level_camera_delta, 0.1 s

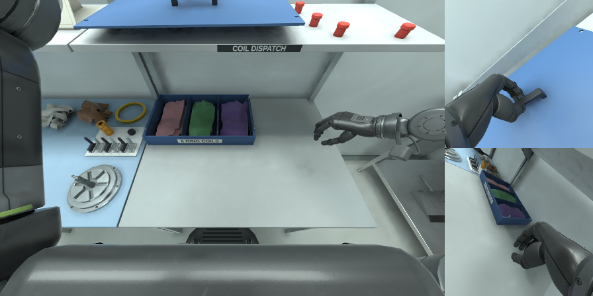R 335 403 300, -15 98 15, -69 -21 69, 12, tips 15 33 125, 21 60 126, 4 60 125, -12 61 122, -27 63 109. L -72 84 538, 0 100 0, 0 0 -100, 9, tips 15 -34 124, 24 -58 125, 6 -58 124, -10 -43 56, -22 -42 51. Base. Head 0 54. Camera 575, 0 83 55, 100 0 0

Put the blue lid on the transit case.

R500500500500500500499t500500500i500500499m500500500r500500500l500501500 L500498499500500500491t508451467i494527485m499523486r500500500l500500500 B500500500 E500500
